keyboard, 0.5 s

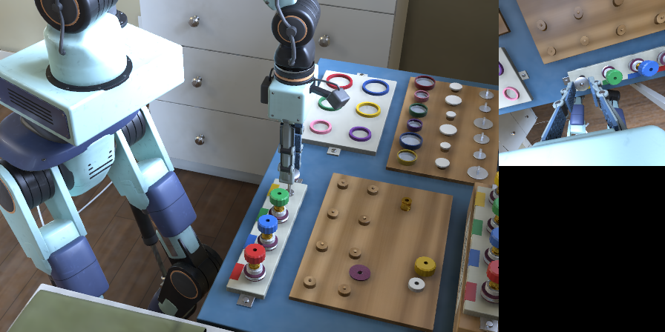R 73 796 1010, 0 100 0, -30 0 -95, 32. Base. Camera 873, 0 62 78, 100 0 0

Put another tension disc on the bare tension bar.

> f37 x11
